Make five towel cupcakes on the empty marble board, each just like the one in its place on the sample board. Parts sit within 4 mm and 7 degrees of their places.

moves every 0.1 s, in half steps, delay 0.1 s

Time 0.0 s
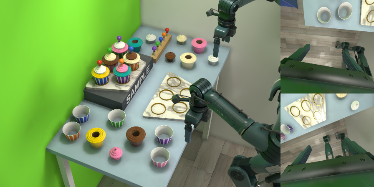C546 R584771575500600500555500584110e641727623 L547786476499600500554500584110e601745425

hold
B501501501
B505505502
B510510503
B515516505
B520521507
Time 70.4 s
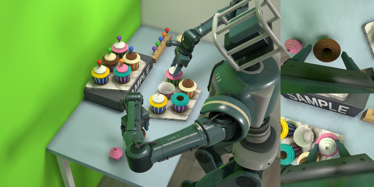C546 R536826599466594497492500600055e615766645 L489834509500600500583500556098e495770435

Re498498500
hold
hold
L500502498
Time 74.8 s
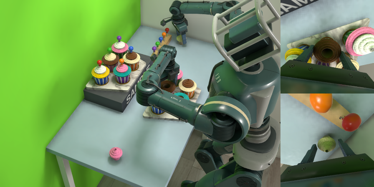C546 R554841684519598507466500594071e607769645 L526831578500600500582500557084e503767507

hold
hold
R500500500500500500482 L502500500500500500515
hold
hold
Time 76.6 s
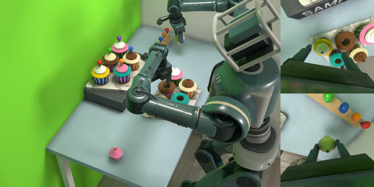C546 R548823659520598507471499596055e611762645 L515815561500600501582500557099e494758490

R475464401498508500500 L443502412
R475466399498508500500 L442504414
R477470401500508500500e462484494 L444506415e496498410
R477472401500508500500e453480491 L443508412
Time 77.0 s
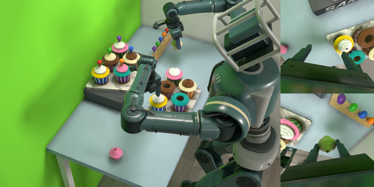C546 R542814635520598505477499597055e606761645 L501815540500600501582500557099e490759468

R475474399498508500500 L442510414
R475478399498508500500 L444512415498500500500
R475480399500510500500 L444514415e517506418
R475484397500510500500 L444516415e520504422
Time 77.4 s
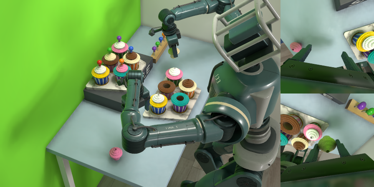C546 R537809613520598504483499599055e596757642 L489817520500600500582500557099e491761448

R475490397498508500500e431494473 L444518415e527502429
R475498397498506500500e430500467 L444522415
R475508401498506500500 L444522416
R476518409 L449520423
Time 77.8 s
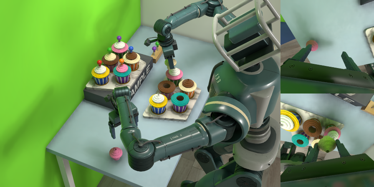C546 R532807590521598503489499599055e580755636 L477821502500600500582500557099e497762432

R482534430500504500500 L457524435
R490540462 L471522455
R496536485 L484520475
R501524496 L493514491
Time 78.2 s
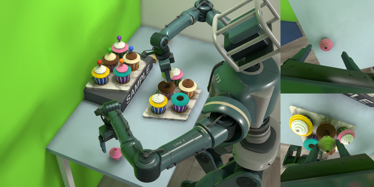C546 R528814577521598503492499600055e569758630 L469826489500600500582500557099e501764423

R500512500 L498510498
hold
hold
hold
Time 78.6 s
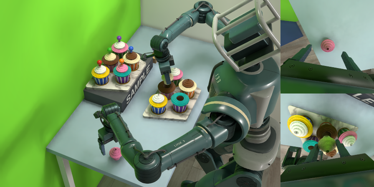C546 R528816577521598502492499600055e569759629 L468828488500600500582500557099e502765422

R500510502 L502508502500500500472
R498524502 L502518500
R498532502 L502530500
R500536502 L500536500
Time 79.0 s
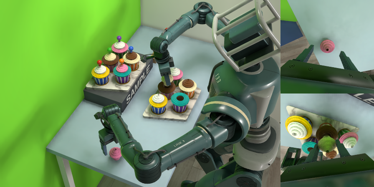C546 R528820577521598502492499600055e569761630 L468831488500600500582500557081e502766423

R500536500498500502500 L500538500
R500532500 L500534500
R500524500500500500500 L502524500
R500516500 L500516500
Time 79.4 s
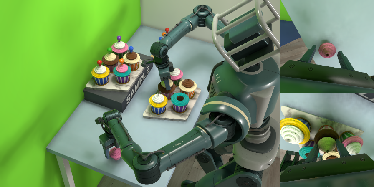C546 R528827577521598501492500600055e569765630 L468839488500600500582500557071e501768423

L500508500
L500504500500502500500
hold
hold
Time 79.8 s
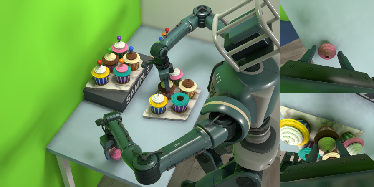C546 R528828577520598502491500600055e569765630 L468840488500600500582500557071e501769424

R500500500
hold
hold
hold
R500500500500500500516 L500500500500500500482
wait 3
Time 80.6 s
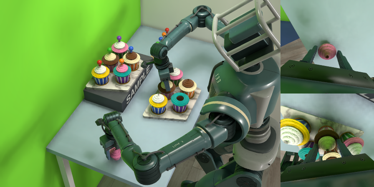C546 R528828577521598502491500600065e569765630 L468840488500600500582500557060e501769424

L500498500
R500492500 L502488500
R500482500 L504474503
R500464502 L520460517
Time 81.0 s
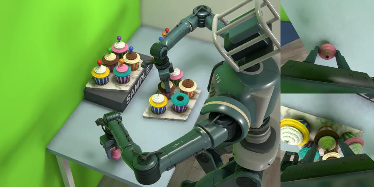C546 R528827577521598502491500600071e569765630 L468839489500600500583500556055e501769423

R499448508 L539454536
R496444526500496502500 L555456553
R491450545500494502500 L565460563
R488460563498490502500 L571464568e477486541
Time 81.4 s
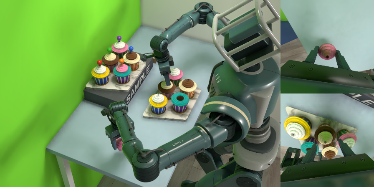C546 R528817580520598502490500600071e571761631 L476830496500600500583500556055e500767426

R486472577497486506500 L571470566e476484549
R485482585497482508500 L573472566
R483490584499482508500 L572474568
R483496584499480508500 L572478570
